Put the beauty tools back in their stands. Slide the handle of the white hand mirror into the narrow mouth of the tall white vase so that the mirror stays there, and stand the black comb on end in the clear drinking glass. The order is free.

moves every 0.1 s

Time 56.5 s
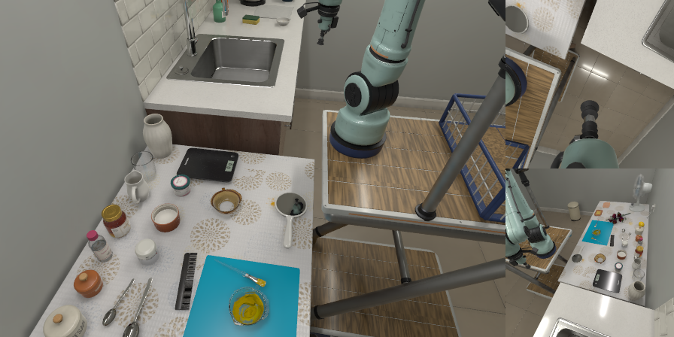C544 R564608520493600502452495588040e592509443

R501499499
R497501496500496501500
R490505492500489502500
R482508487501481503500
R477510483501476503500
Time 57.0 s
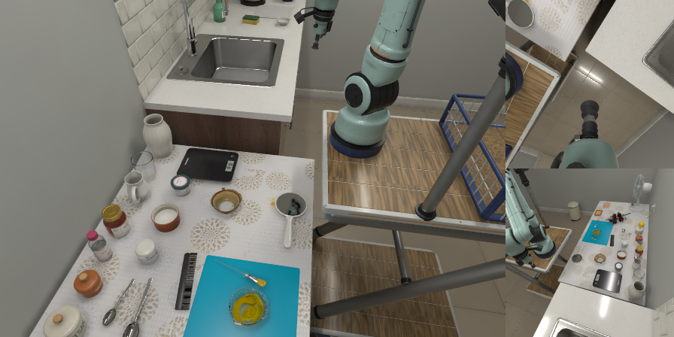C544 R558611516489599501435492575040e592509443

R475511481501474504500
R475511481501473505500
R474511482502473505500
R474511481503473505500
R475511481503473505500
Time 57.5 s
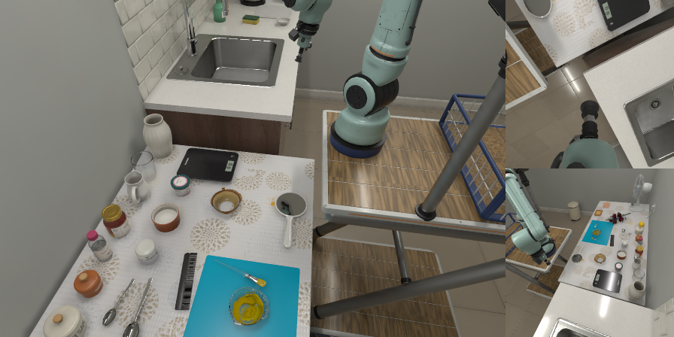C544 R543618505482598498407484532040e591509446

R475511481503473506500
R474511481503473506500
R474512481504473506500
R475512481505474506500
R476513481505474506500
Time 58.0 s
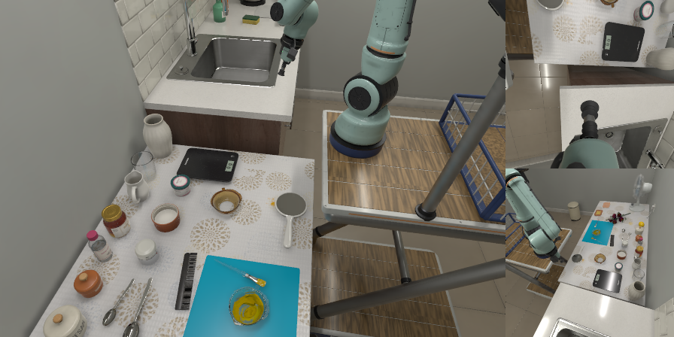C544 R528625495474596494406473480040e586509451

R476514480505474506500
R477515479506474506500
R478516478507474506500
R479517478507474506500
R480519477508474506500
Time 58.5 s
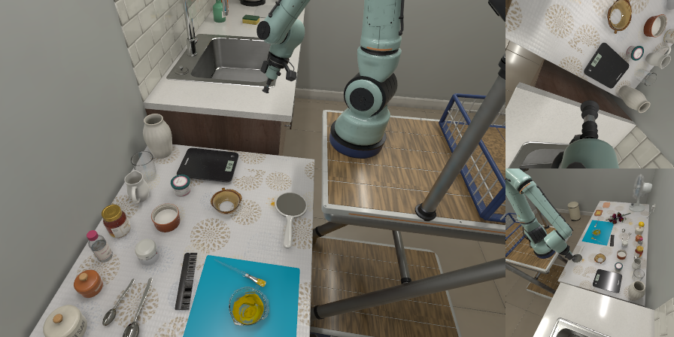C544 R515635484467594491432470434040e575511458

R480521476508474506500
R482523474508474505500
R483525473509475505500
R485528472510475504500
R488531471511475504500
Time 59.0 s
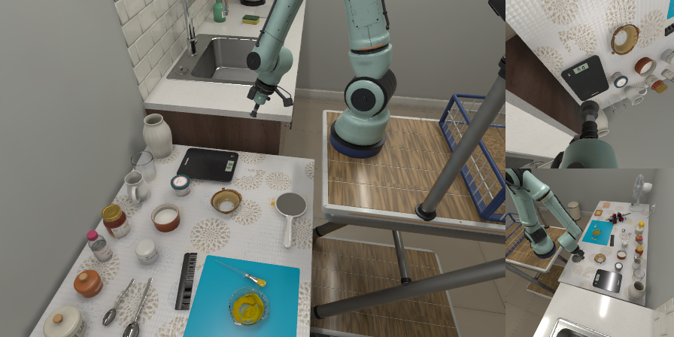C544 R505650469464593491475481405040e557516467

R491535468510475503500
R493538467510476502500
R497540467511476501500e443529478
R503540467511477499500e445532467
R509540467511477498500
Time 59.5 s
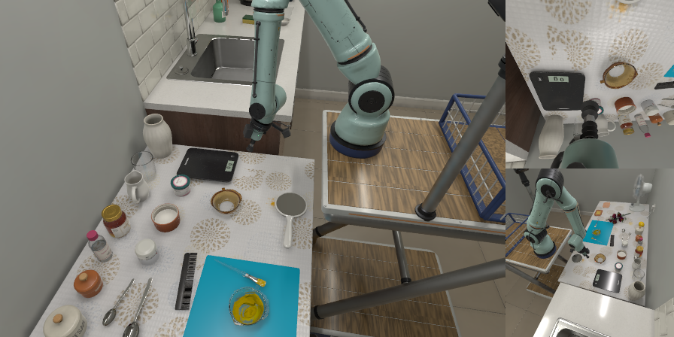C544 R503673451467594494522501402040e527531460

R514540469510477496500
R521538471509476494500
R526535472509475493500
R530532474508475492500
R534531476507475491500
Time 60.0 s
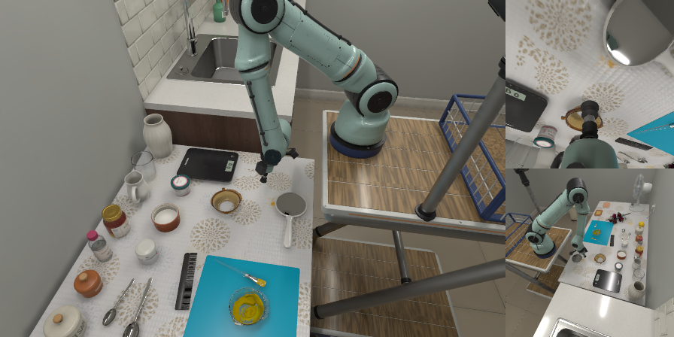C544 R516693435482598497565510425040e508552434

R536529478505476490500
R536527480504476490500
R532523483503479491500
R524517487502485493500
R514510492501491496500
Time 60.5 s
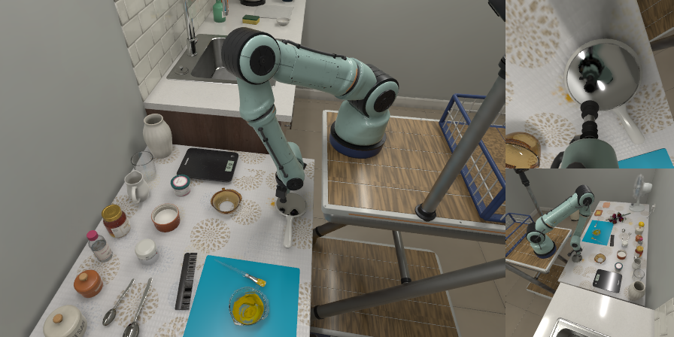C544 R532707425499600500589501455040e504569411

R506503497
hold
R501499500500500499500
hold
hold
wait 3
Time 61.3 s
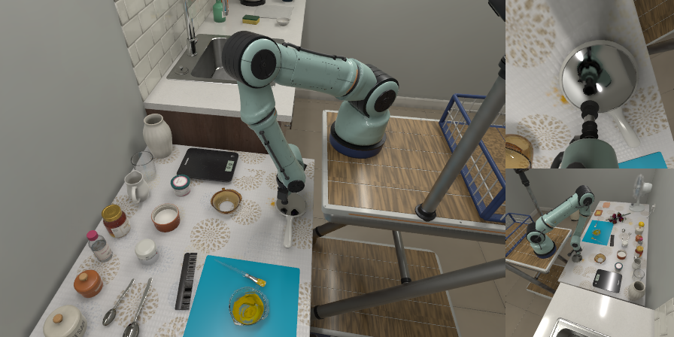C544 R533707425501600500590500456040e505570409

R501498501e498499504
hold
R501499500
hold
hold
R501506502500501501460
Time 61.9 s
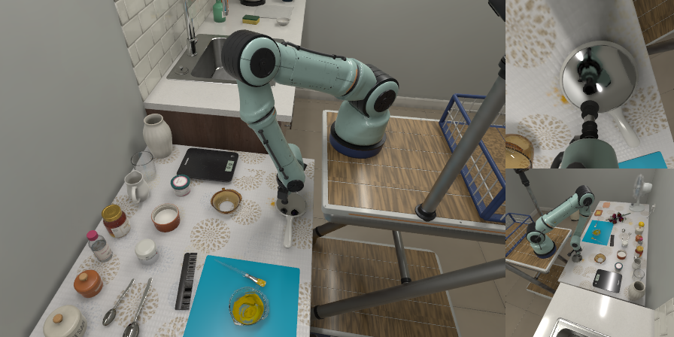C544 R533707425500600500590500456040e504570410

R500512503
R499512502
R500510501
R501507500
R501504500
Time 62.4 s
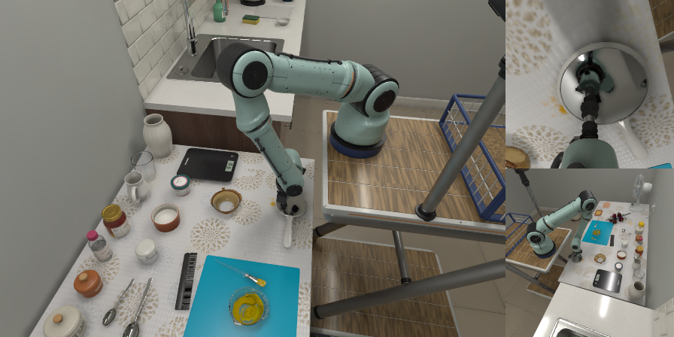C544 R532713426500600500590500455000e501577411

R501503500
hold
hold
R493491497
R483479493
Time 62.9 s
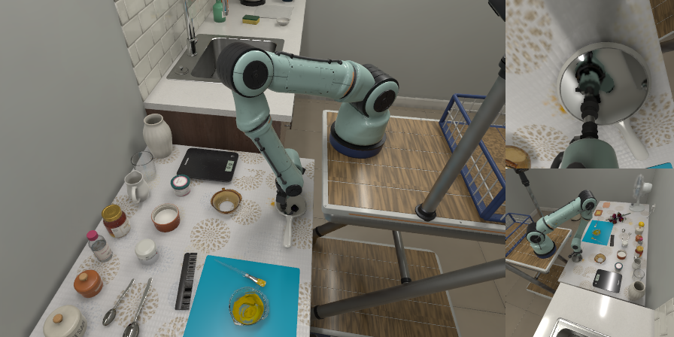C544 R531711425500600500590500456000e502575410

R474469492500498502500
R468464493501496504500
R465463496502494505500
R463464499502493507500
R463464502503492508500
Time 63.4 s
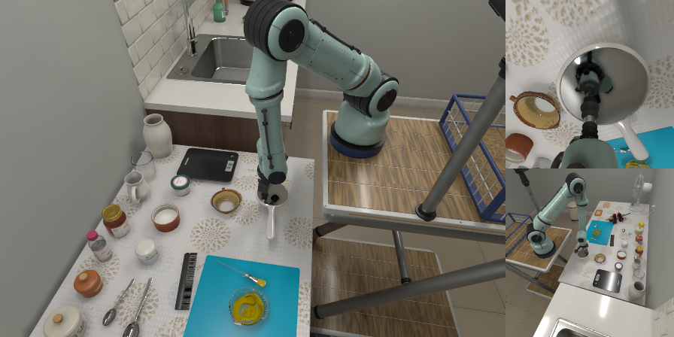C544 R513693423492600502593509464000e518552407

R465462505504490508500
R466461509505490509500
R468461512505490510500
R470461515506489510500
R472461518506489511500
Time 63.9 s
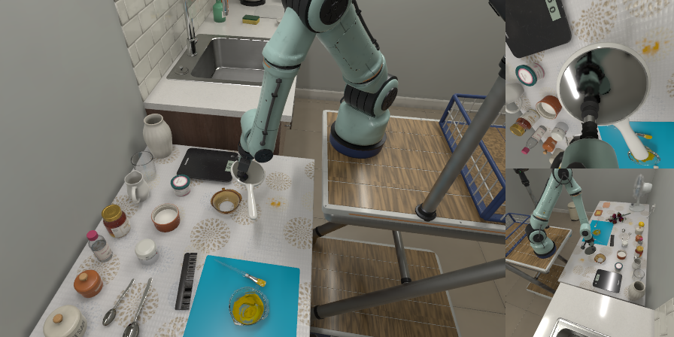C544 R494671428474596507595527484000e535537405

R474460521507488511500
R476461524508488511500
R478463526509489511500
R479464527509489511500
R480466527510489511500
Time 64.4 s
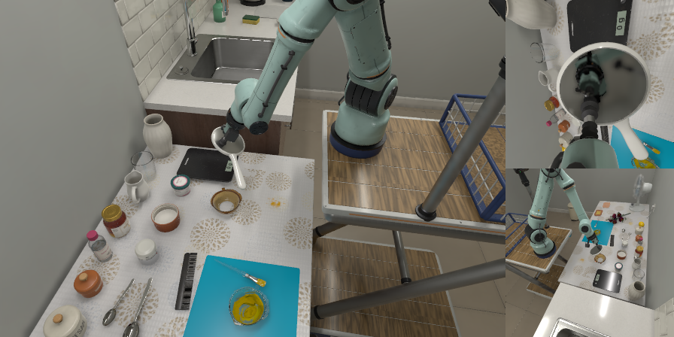C544 R480650442453587513588546511000e547529408

R482469528511489510500
R483471528511489510500e504495506
R482474528511490510500
R478477527512490510500
R473480526512490510500
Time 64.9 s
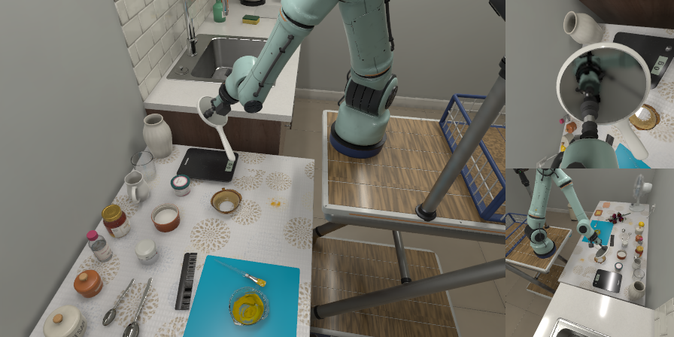C544 R469635457434573519573556539000e548527410

R467482527512491510500
R461484526512492510500
R458487525513493510500
R457489525513493509500
R456490524513493509500
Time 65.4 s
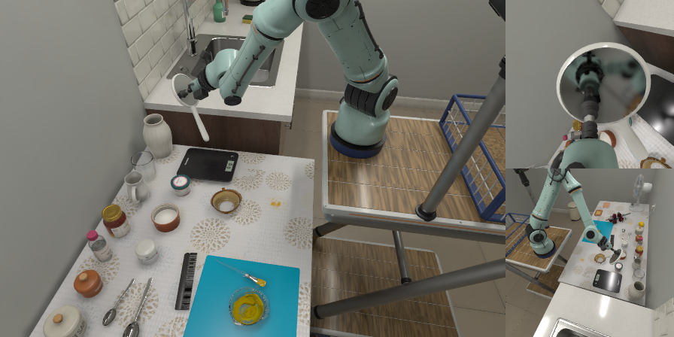C544 R448627472420555523555554563000e533536409

R455492524513494509500
R455494524513495508500
R455495524513495508500e464536503
R455498525513496509500e464540504
R455500525514496509500
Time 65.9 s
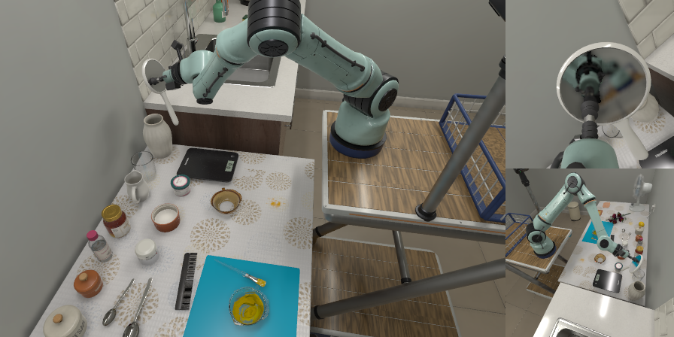C544 R422624486410536526540543581000e513555410

R456501524514496508500
R459502522513497508500
R467503518510498507500
R477503513507499504500
R489502507503500502500
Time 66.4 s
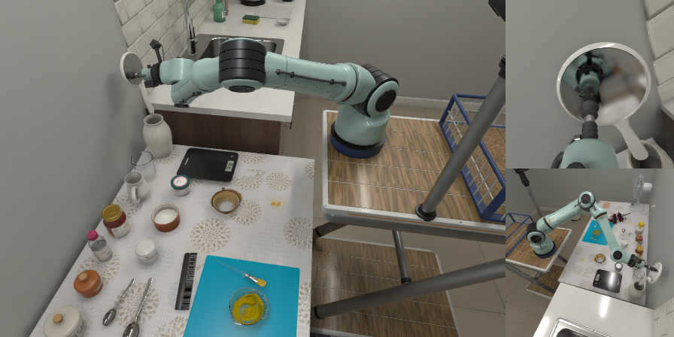C544 R402625497405519526531528591000e499577415

hold
hold
R501499500
R501501499
R502511498501500501500
R504522497
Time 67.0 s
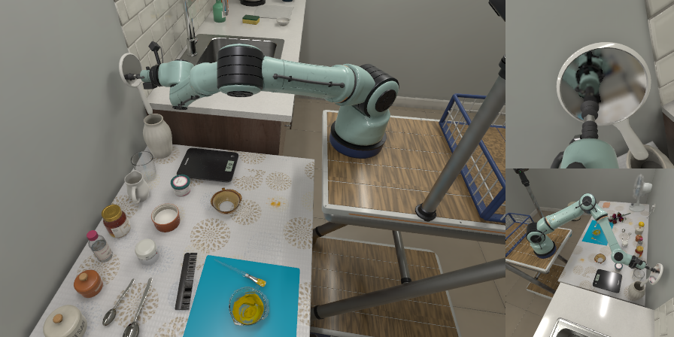C544 R401628497405518527531528591000e498581414

R505529497501501501500
R506534498
R507536498500500500500
R507536499
R507535499e495524500
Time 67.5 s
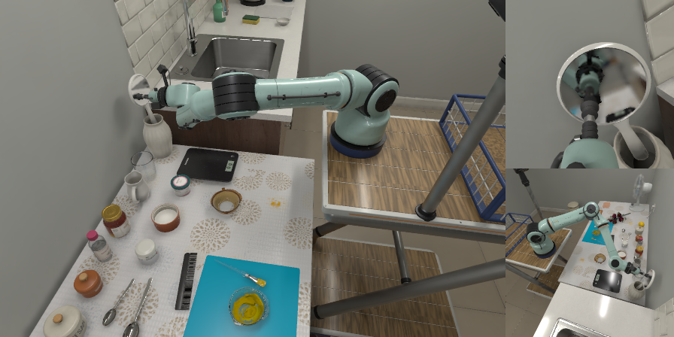C544 R404647496405517527531528591000e495596412

R507534498e496522501
R506528498
R505521499
R504515500
R503509500
